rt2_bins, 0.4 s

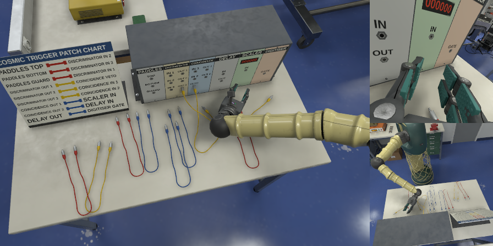R 853 -641 94, 32 -88 -34, -94 -34 0, 40. Camera 594 -68 989, 31 -31 -90, -67 -74 2

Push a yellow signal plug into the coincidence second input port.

0 82 69 110 129 128 79 165
